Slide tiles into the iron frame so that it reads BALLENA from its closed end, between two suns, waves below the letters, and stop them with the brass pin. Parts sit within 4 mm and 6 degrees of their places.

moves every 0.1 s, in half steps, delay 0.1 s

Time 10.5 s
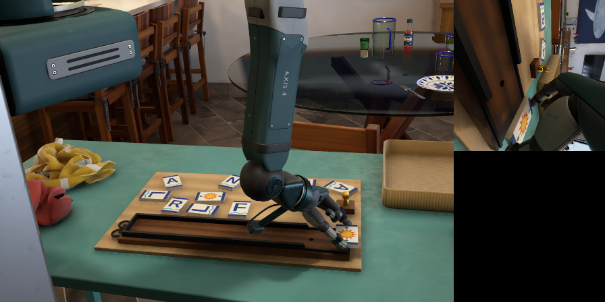C523 R543639462567572481528500596045t514506624i515588625m506544567e509511448

R474506507500498504500
R472502506502498508500
R470500507502500508500
R471500509502500508500
R472500508502500508500
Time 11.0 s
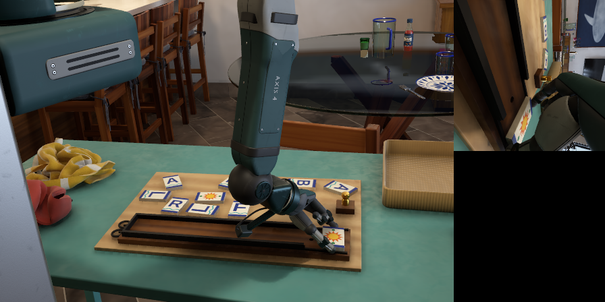C523 R536640464564575483526500596045t514506624i514588625m506544567e507510451

R476500506502500508500
R484502504
R495502503
hold
hold
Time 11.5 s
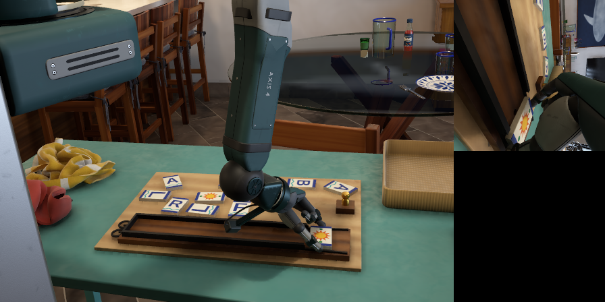C523 R532640465561578484526500597045t513507624i515588625m506544567e506510453

Rt501503500i500496500
Rt500501500i500499500
Rt500499500i500501500
Rt500497500i500503500
Rt500495500i500505500
Rt501494500i500506500m500500503
Rm500500505
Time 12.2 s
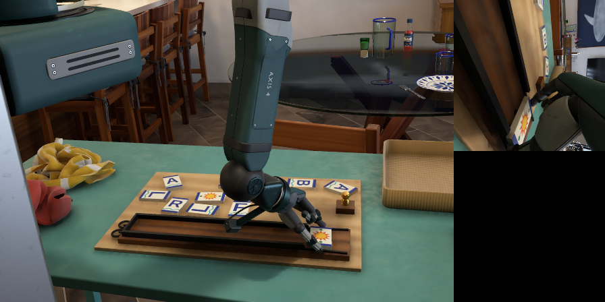C523 R532641465560578484526500597050t513503624i515592625m506544567e506510453

Rt501498500i500501500m500500505
R500498500m500500504
R500484504499500503500
R500470518500500504500t501502500i501498500m500500502
R502470546503498510500t501506501i501494501m500500499
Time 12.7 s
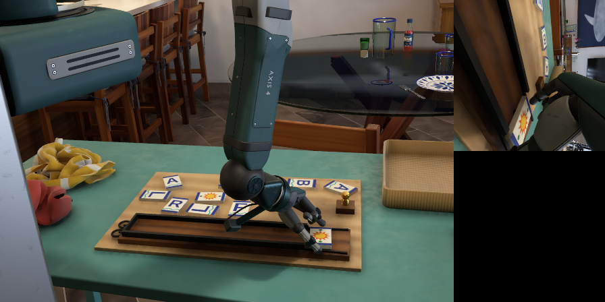C523 R532638466560579484526500597054t515500624i515594625m506543573e506506454

R503480575504498516500t500504500i500495500m500500501
R504490593504500520500t500504500i500496500m500500499
R503496600505500522500t500503500i500497500m500500501
R503496605506502520500t500504500i500496500m500500499
R501496606506502520500m500500501
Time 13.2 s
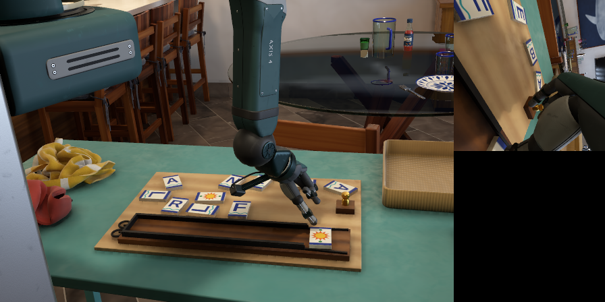C523 R533635487547588487525500597045t515506624i515588625m506543574e500499463

R501498604506504520500t500503500i500497500m500500499
R501498604505504518500t500503500i500497500m500500501
R501498604507506517500i500496500m500500499
R498498603507506517500t500503500i500496500m500500501
R499502600506506515500t500501500i500498500
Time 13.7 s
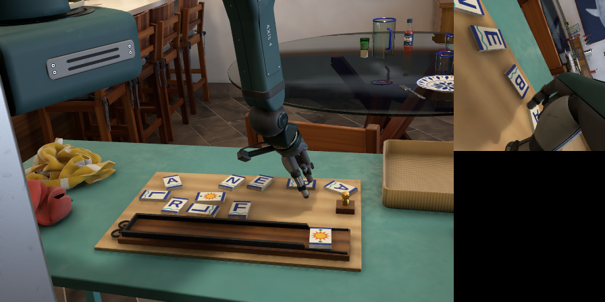C523 R533635514531595490530500596038t515510624i515582625m506543573e492501470

R499508589505506513500t500504500i500496500m500500499
R500518559505506509500t500501500i500498500m500500501
R498524530t500504500i500495500m500500498
R497518511501500502500t500501500i500501500m500500501
hold
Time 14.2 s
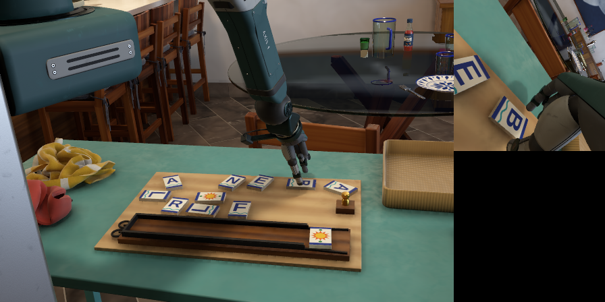C523 R533639530522597492534500594032t515514624i515578625m506543573e488511471

hold
hold
R501512502502500499500
R499526503
R498528501
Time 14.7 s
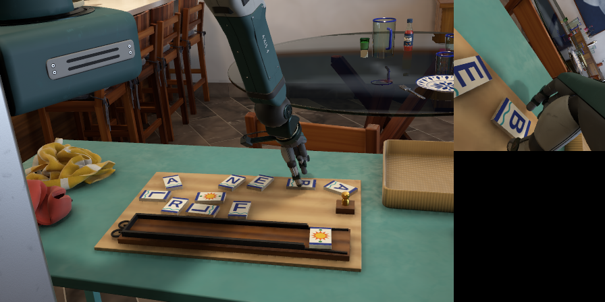C523 R533641531522597492534500594033t515514624i515580625m506543574e488514471

R500518500t500506500i500494500
R500510500t500501500i500497500
Rt500505500i500495500m500500498
Rt500506499i500496499m500500497
Rm500500497
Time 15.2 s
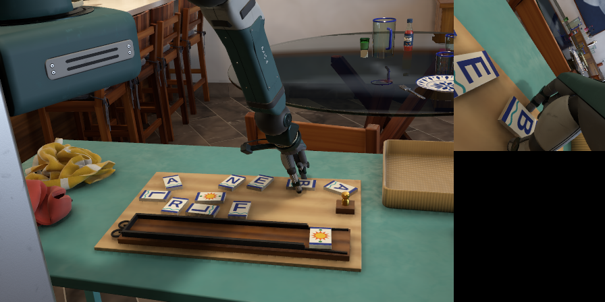C523 R533644531522597492533500594031t515514625i515577625m506544573e487517470

R500504500m500500497
R500502500501498497500t501506500i501497500m500500497
R498502501499488489500m500500497
R496504500494476480500t501505500m500500497
R495504498493466470500t500505500i500498500
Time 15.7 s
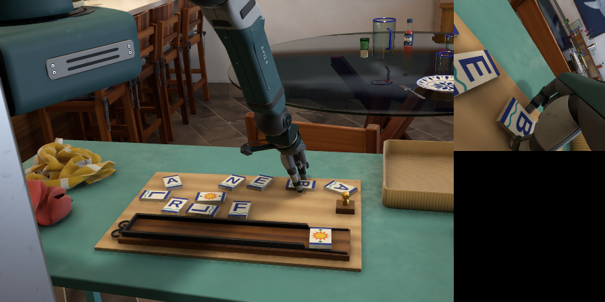C523 R532644531530595493525500597025t516518624i516573625m506544568e487517471

R495506498495462464500i500497500
R493508499496462459500i500496500
R492508497498464458500t499504500
R491508496500470462500i501495499
R494506497502478470500i500496500
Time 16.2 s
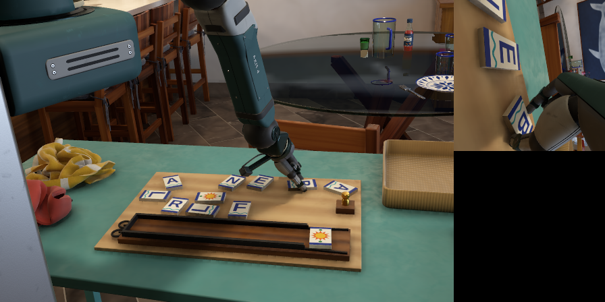C523 R532644531558581503496500600024t515520624i515573625m506544567e485520471

R496504497501488481500t500501500i500499500
R497504499t501499500i500501500
Rt501496500i501503500
Rt501494500i500505500
Rt501493500i500507500m500500503
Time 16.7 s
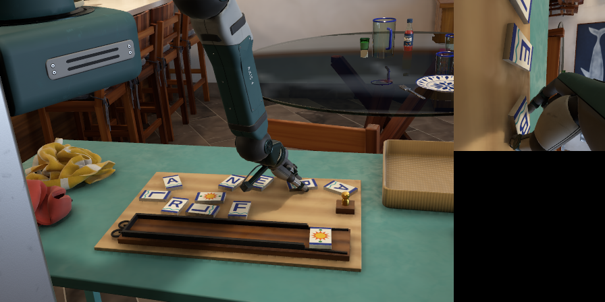C523 R532644531567574508488500599026t514518625i515574625m506544567e484521471

Rt501493500i500508500m500500505
Ri500506500m500500506
Rt502496500
R500500500i500503500
R500498500i500502500m500500501
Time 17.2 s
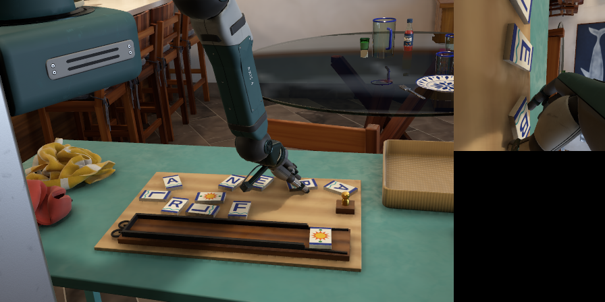C523 R532645531567574508488500599036t514512624i515582625m506543573e484521471

R501484502499504507500t502500500i501500500
R503468501500512518500t501503500i500497500
R506468503500524534500i500497500
R508480503500536547500t500501500i500499500
R511488503504544550500t499499500i500501500
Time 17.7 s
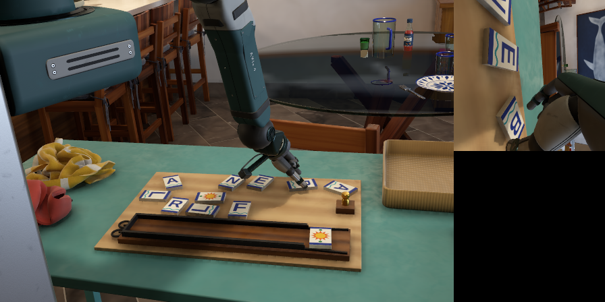C523 R532640531553585501501499600034t516513624i515581625m506543574e486512472

R511492503507550548500t499495500i500504500
R507496501511552546500
R508498498515554542500t500495500i500504500
R508498498518556538500i500503500
R508500498521556536500t500496500i500504500
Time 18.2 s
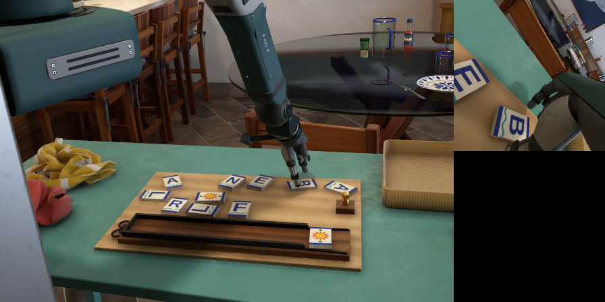C523 R533639531512599495547499588041t515508624i515585625m506543574e489511471

R506500494526556532500
R505500493528556528500t500497500i500503500
R504500491532556526500t500498500
R503502492535554524500
R500504491541552521500
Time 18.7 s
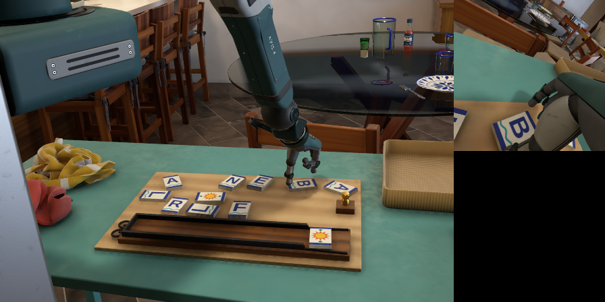C523 R533639530487597521584499554048t515504625i515590625m506543574e491512469

R500504491546550519500t500496500i500504500
R499506489550546517500
R499508489552540513500
R498508492548530509500
R499506494540522506500
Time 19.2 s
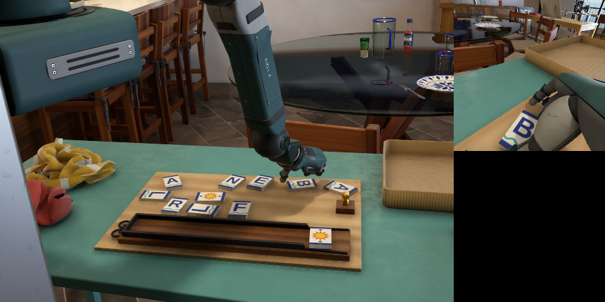C523 R533640530490576565599500515053t515500625i515593625m506543574e491520466

R500502496524512503500
hold
R500500500
hold
R500502500i500499500
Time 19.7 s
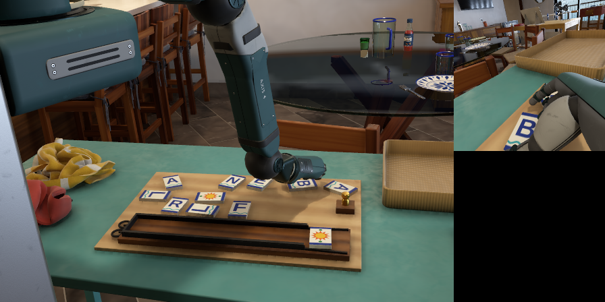C523 R533640530494565575600500508053t515500625i515593625m506543574e490524465

R502514495503502501500t500504500i500495500m500500499
R500528491504504500500t500499500i500499500m500500501
R500530491504502500500t500504500i500496500m500500499
R500522496t500505500i500495500m500500501
Rt500510500i500495500
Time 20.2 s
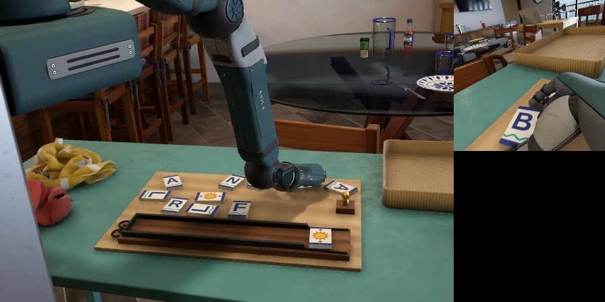C523 R533644529495563577600500506050t515502625i515590625m506543574e488531463

Rt499505500i500495500
Rt499500500i500495500
Rt499502500i500497500
Rt499505500i500495500m500500497
Rt498505500
Rt498505500m500500497
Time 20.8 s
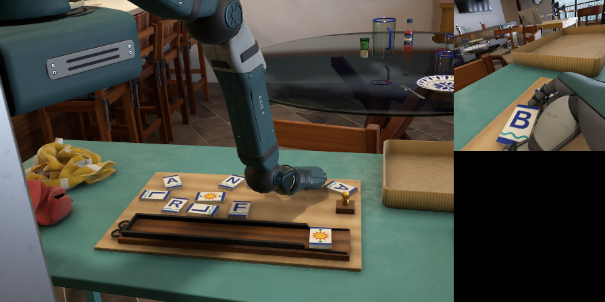C523 R533645528496563577600500506046t517505625i516588625m506543573e488531463

R500502500496498500500m500500497
R501500502481492499500
R500498504467484497500t498505500i499495500m500500497
R502496508456474494500
R500498509450466490500
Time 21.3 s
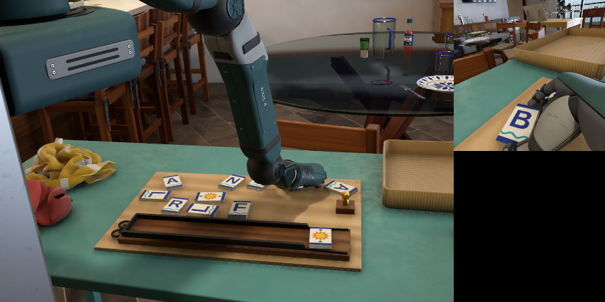C523 R533645528491575566599499514045t517506624i515587625m506544569e490524465

R498498510451460488500
R498500510452458487500
R498500510458454484500
R496500509462452479500t495505500i501495501m500500499
R496502509466450478500
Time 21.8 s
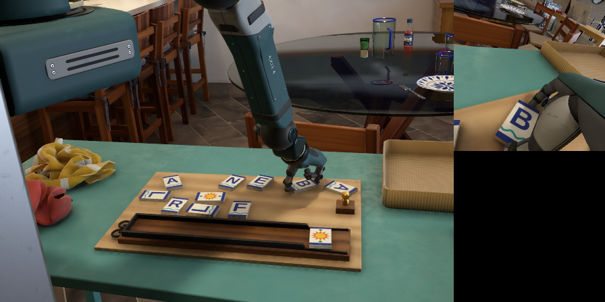C523 R533644529486596525587499549045t519506624i514587625m506543568e491517468

R495502507469448476500
R494502506473448474500
R494502506476446472500
R493504504479446468500
R491504505480448467500
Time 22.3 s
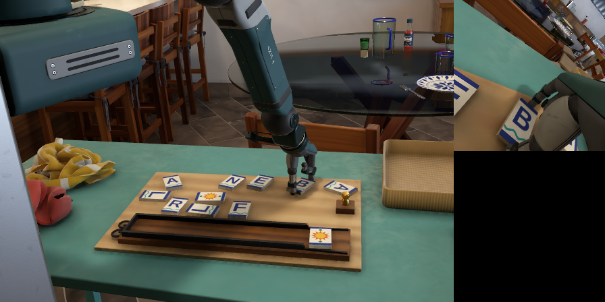C523 R533644529505600497555500583044t514506624i514587626m506543567e489516469

R490504503484450465500
R491506500487450462500
R491506500489452458500
R491506500493454456500t501505500i502494500
R490506498496462459500
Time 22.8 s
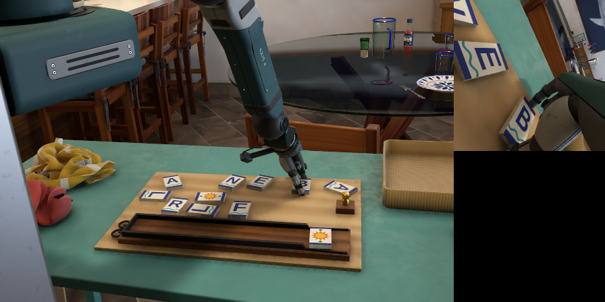C523 R533644530541591495513500599044t514506624i514587626m506543567e486517471

R492506497498470467500t501503500i501496500
R495506498499484480500t500501500i500499500
R497504499501494493500t499499500i499501500
Rt499497500i500504500
Rt500496500i500505500
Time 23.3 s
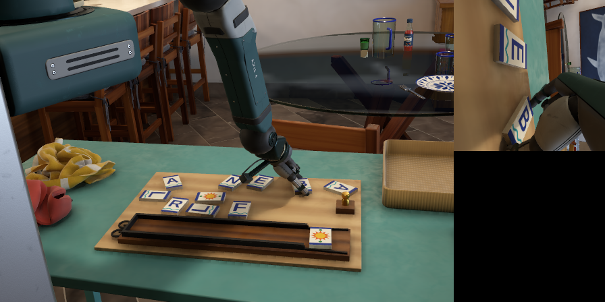C523 R532645529559581502496500600046t514505624i514588625m506543567e485519471

R499502503500500500500t500496500
hold
Ri500503500
R500498500i501503500
R500486500i501503500
R503474501501502502500i501501500m500500501
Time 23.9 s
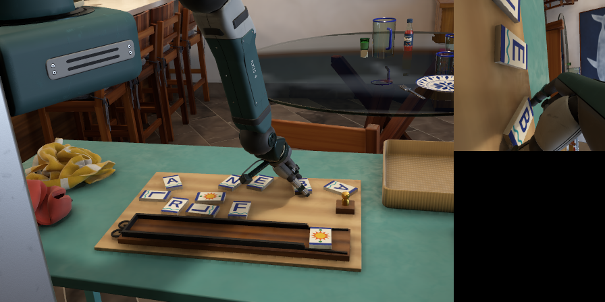C523 R532644530559581503495500600052t514501624i514593625m506543567e485518471

R503472501499506507500t501499500m500500504
R502480499499508512500m500500505
R502490499t501499500m500500505
hold
R500500500m500500502
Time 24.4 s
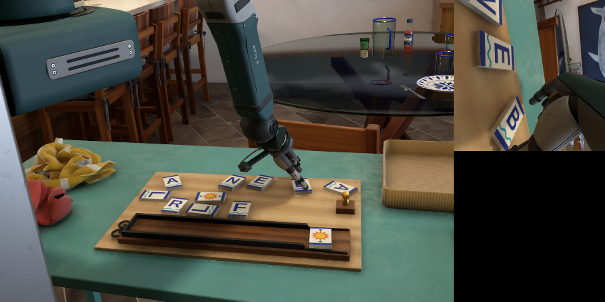C523 R532639530555584500500500600053t515500624i515594625m506543573e487512472

hold
R500500500501502502500
R498506501501506506500
R497512504499508512500
R496518502500506509500
R498518501500504504500
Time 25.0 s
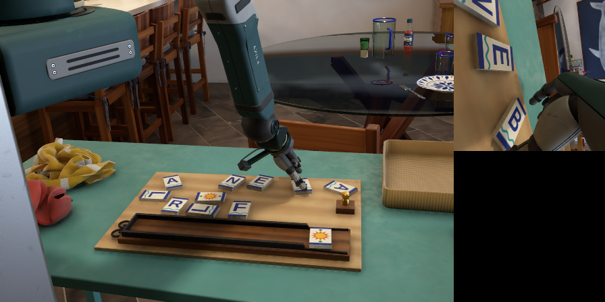C523 R532641530550587498504500600053t515500624i515594625m506543574e486514472

R500518500
R500514500
hold
hold
Rt501506500i501495500
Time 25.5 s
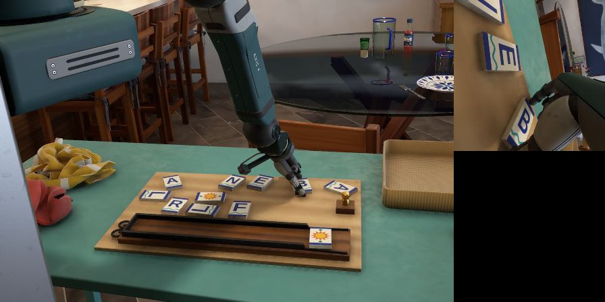C523 R532644530549587498505500600054t515500624i515594625m506543574e486517471

Rt501512500i501489500
Ri500488500
Rt501504500i501497500
R500498500t501504500i501496500m500500497
R499480498t501506500i501495500
R501460493m500500497
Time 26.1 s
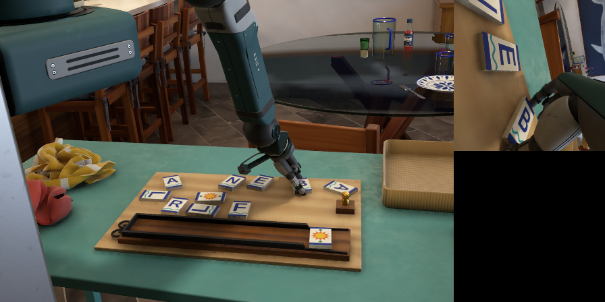C523 R532644530549587498505500600045t515506624i515588625m506543572e486515472

R506450469501502497500m500500497
R512452437500504496500
R517472412499506494500
R522490396500508491500m500501498
R523500389499510489500
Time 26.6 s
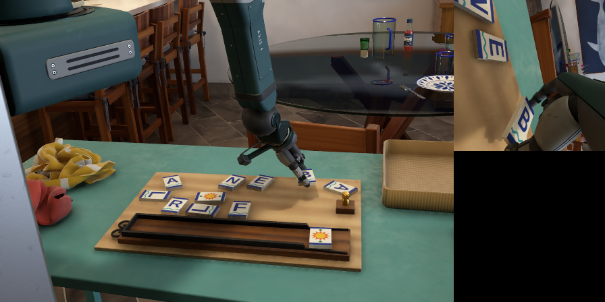C523 R534634516552585496508500600044t515506624i515588625m506543569e493502469

R523502389497510490500
R523502389497512490500
R523502389497514490500
R524502390497514490500
R524502390497514490500
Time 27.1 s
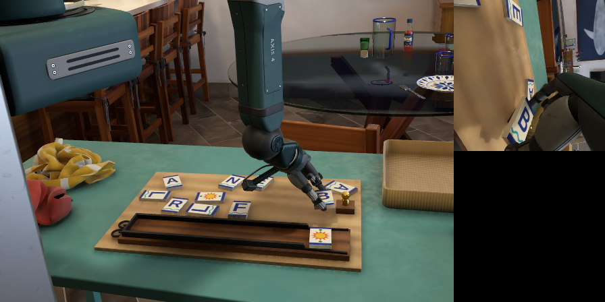C523 R539634487559580489518500598045t515506624i515588625m506544567e503501459

R522504391497516490500
R519506399497514490500
R517512425498512492500
R511516453499508494500
R506512477
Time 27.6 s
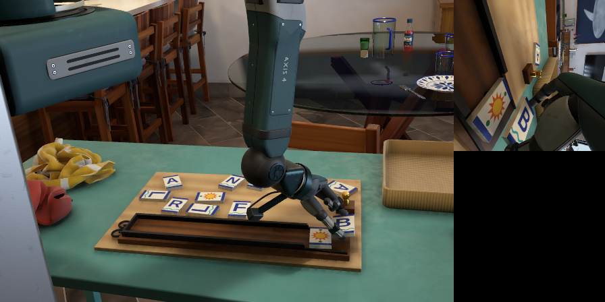C523 R544636464563575481530499595045t515506624i515588625m506544567e510506448

hold
hold
hold
R502512499495494491500
R500524500493490483500
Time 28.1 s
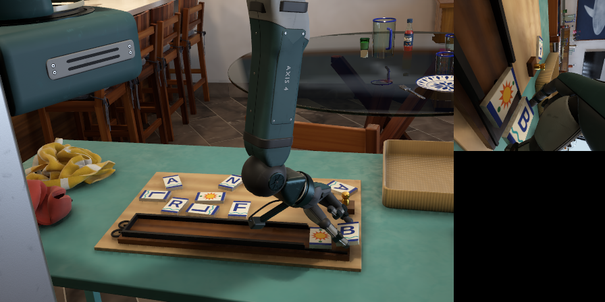C523 R544637462566573480529500596045t515506624i515588625m506544567e510508447

R488522504495490487500
R477512508498492492500
R470506507499494498500
R465502507499494503500
R466500509500496504500
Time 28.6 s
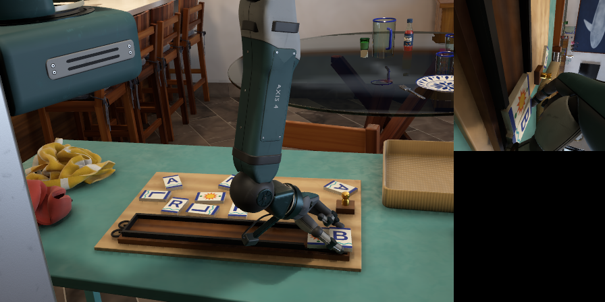C523 R539640463571568483522500597045t514507624i515588625m506544567e508514449

R466500509502498508500
R467500506503500510500
R472500506501500511500t501505500i501494500
R482502505t501505500i501494500
hold
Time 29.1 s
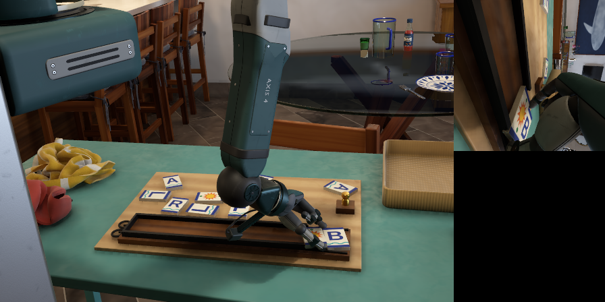C523 R532640465567573485521500598040t514510624i514585625m506544567e506512453

Rt502505500
hold
R500500500500500500500
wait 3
Rt502504500i501497500
Rt500502500i500499500
Rt500499500i500501500
Rt500497500i500503500
Rt500495500i500505500
Rt501490500i501511500m500499503
Rt501493500i501511500m500499505
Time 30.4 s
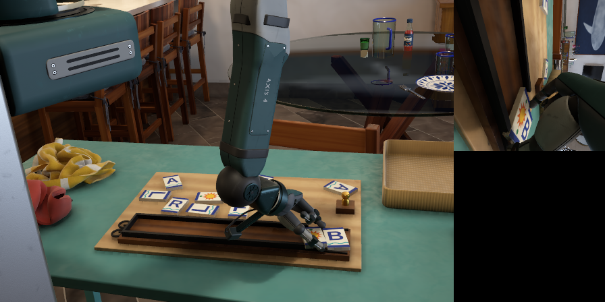C523 R532640465567573485521500598048t514504624i514590625m506544568e506512453

Rm500499505
Rt501499500i501500500m500500504
R510500497499500498500
R521500493498502496500i500497500
R531502490498504496500m500500501
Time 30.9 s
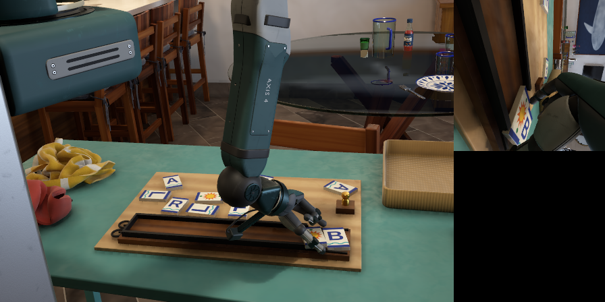C523 R534640464568572484522501598054t515500624i515594625m506543574e507512452

R537502489499504494500
R541500487499504494500
R541498487499504494500
R536500488499504494500
R533500489499504494500
